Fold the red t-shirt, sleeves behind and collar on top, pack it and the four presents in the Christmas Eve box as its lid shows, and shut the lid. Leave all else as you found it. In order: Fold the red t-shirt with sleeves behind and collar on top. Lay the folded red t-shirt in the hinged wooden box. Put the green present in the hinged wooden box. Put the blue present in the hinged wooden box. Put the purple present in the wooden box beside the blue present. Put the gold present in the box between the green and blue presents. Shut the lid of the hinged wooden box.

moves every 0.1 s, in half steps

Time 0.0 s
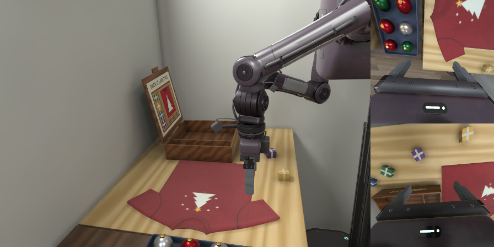C519 R559608541500600500473500404110e638586572 L535604425500600500527500596110e592496397

R502498501 L504498502
B503503500
R504500502 B511512500
B521523500
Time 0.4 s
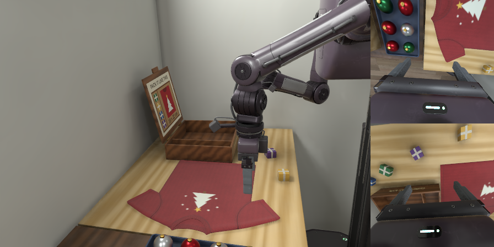C519 R557608540500600500473500404110e636586571 L532603424500600500527500596110e589496395

B530533500
B536539500
B538541500
B536539500
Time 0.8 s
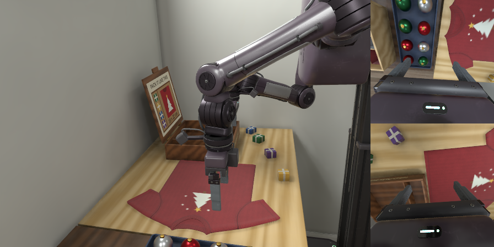C519 R535608526501600500473501404110e617586559 L510605410501600500527499596110e570497383

B531534500
B523525500
B513514500
L510492503
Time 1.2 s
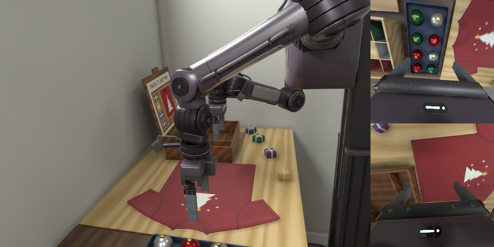C519 R524608520501600500473501404110e604586551 L499604403501600500527500596110e557495375

hold
hold
hold
hold
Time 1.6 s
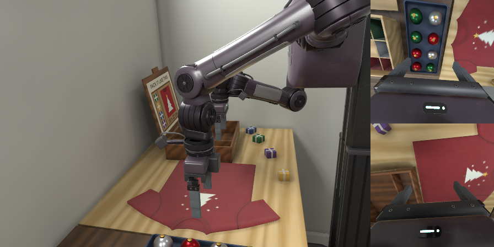C519 R526608521500600500473500404110e604586551 L501604404500600500527500596110e557496376

hold
hold
hold
hold
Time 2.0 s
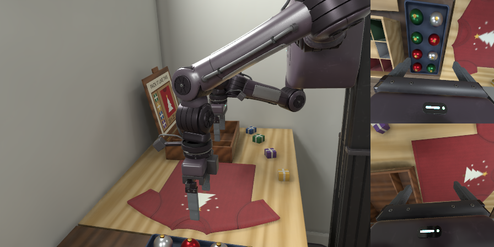C519 R525608520501600500473500404110e604586551 L500604404500600500527500596110e557496375

hold
R500498500
R493498496501498503500
R483496493501494510500
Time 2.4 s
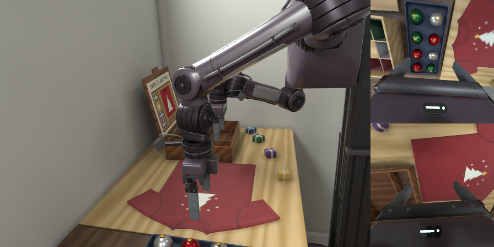C519 R523608520499600501474500403110e603586551 L500604404500600500527500596110e557496375

R468492487504488518500
R453488481507482524500
R440484472509476530500
R430478457508470536500
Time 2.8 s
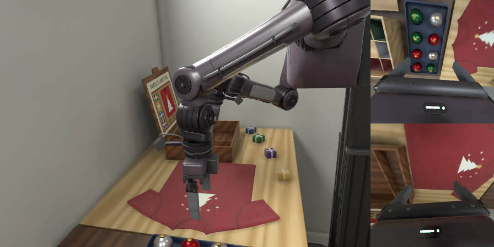C519 R512605514479598505489502401110e597585555 L500604404500600500527500596110e557496375

R427474447508464541500
R426472435507458545500
R431472422507452545500
R443478412507446542500e443472530
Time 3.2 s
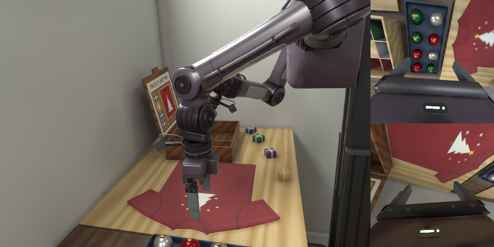C519 R495599498447585498521511403110e586581561 L500604404500600500527500596110e557496375

R459488407506440540500e440466536
R476504410507434533500e437460541
R495522420507432524500e437452541
R512540436509432514500e438444539
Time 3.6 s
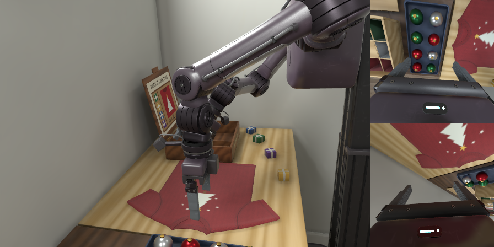C519 R490602479437573473561525425110e572572570 L500604404500600500527500596110e557496375

R526552457512436504500e438436535
R532552483512444495500e438430530
R533548506511454488500e441426525
R529544531514464483500e446422521
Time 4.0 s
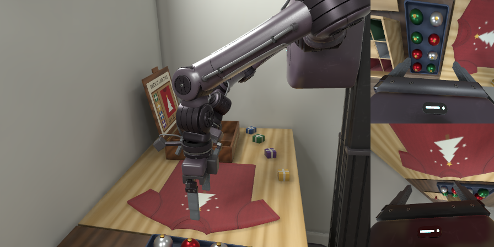C519 R496614477454579459586527456110e559557577 L500604404500600500527500596110e557496375

R525540555519472478500e451420515
R520534577521482473500e456418510
R515528594524490472500e463418510
R510518608526496473500e471424507
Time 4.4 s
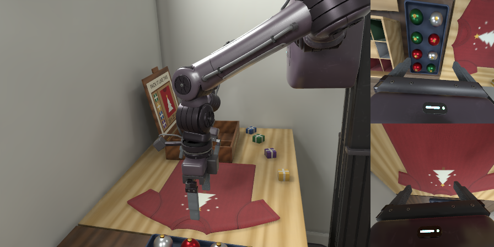C519 R500621495475592469594516471110e550539581 L500604404500600500527500596110e557496375

R506506615526502473500e477426506
R503496616525508475500e479430500
R503488608525512479500e485436499
R503482599522514480500e491444500
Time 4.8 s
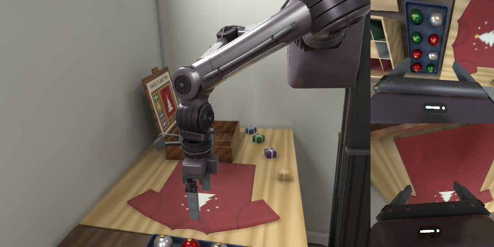C519 R500620519491599488594504466110e546523584 L500604404500600500527500596110e557496375

R503480586518514483500e491456495
R501480569516514488500e496460495
R501480553513512493500e496472495
R502484538510508494500e495484493
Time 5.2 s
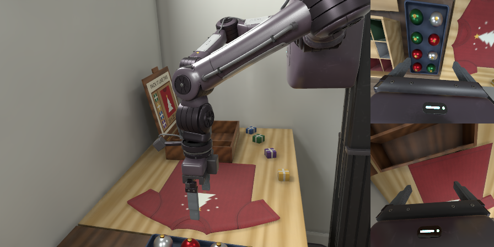C519 R500616533499600499590500457110e545514584 L500604404500600500527500596110e557496375

R505492521e497490494
hold
hold
R502500501
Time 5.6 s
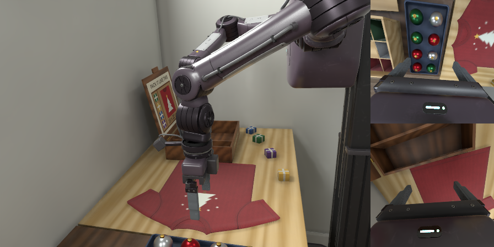C519 R500615535500600500590500457110e545513584 L500604404500600500527500596110e557496375

hold
hold
Le507526492
Le514542487
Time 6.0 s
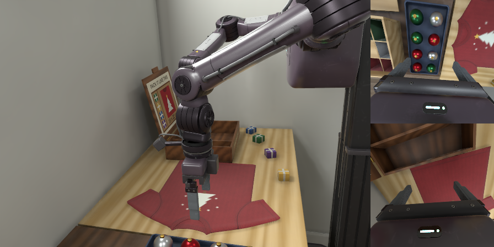C519 R500615535500600500590500457110e545513584 L500604404500600500527500596110e558497375

Le510542490
Le503536495
Le506532494
R504500502
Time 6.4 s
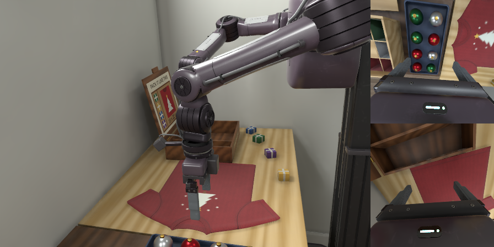C519 R500615535500600500590500457110e545513584 L500604404500600500527500596110e560503373

Le502524496
hold
Le499522497
hold
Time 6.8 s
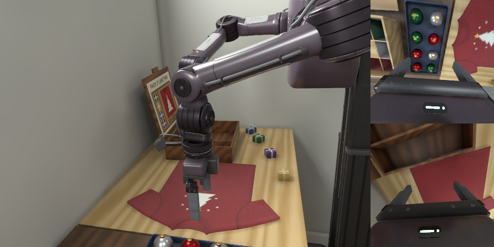C519 R500615535500600500590500457110e545513584 L500604404500600500527500596110e561506373

hold
Re499502493 Le498518499
hold
hold
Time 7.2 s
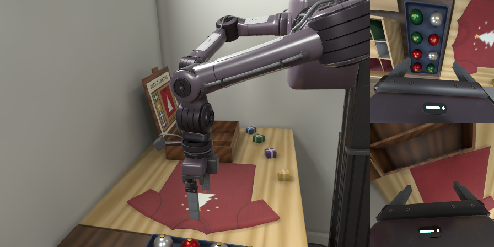C519 R500615535500600500590500457110e545513584 L500604404500600500527500596110e561508372

hold
hold
hold
R503498504500500500460 L498498508500504500460
R503498504500500500460 L494498515500510500460
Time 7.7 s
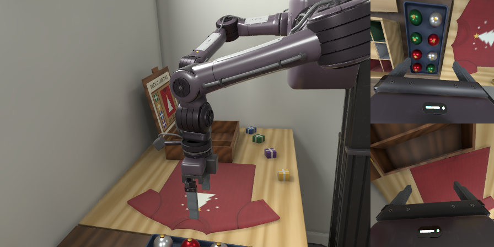C519 R500615535500600500590500457110e545513584 L499604405500600500530500595110e561509372

R501500503500498500460 L488500523500516500460
R500502504 L481502531500520500500e471530507
R502504505500498500500 L478502536499524502460e464532512
R502506505499496502460 L475506541499528502468e459532517
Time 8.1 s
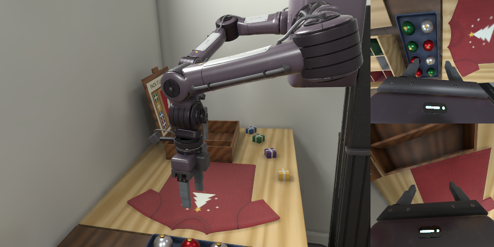C519 R500616536500600500591500458080e545512584 L495605412500600500545500589060e556514374

R503508506500496500462 L474508543500530500500e453526520
R502508508500496500500 L474508543500532500500e455514521
R501510507 L475512541499532502500
R502510505500496500500 L476514540499530502500
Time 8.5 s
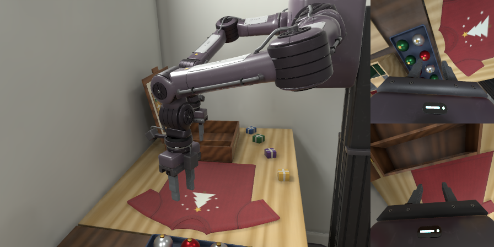C519 R499618537500600500592500461049e545513584 L488608421500600500566500575050e547518379

R502512505500496500500 L479516539500530500500
R502514505499496502500 L480518537500530500500
R501516507 L481520535500530500500
R501516507500498500500 L481520535500532500500
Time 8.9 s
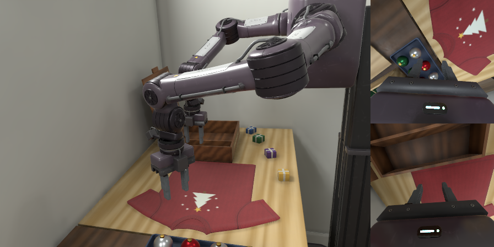C519 R499622538500600500593500463049e545515584 L483612429501600500582500558050e539522384

R503516506500496500500 L482522533499532502500
R503518506500496500500 L483522532501530503500
R502518505500496500500 L486524531502530501500
R502518505 L486524531500530500500
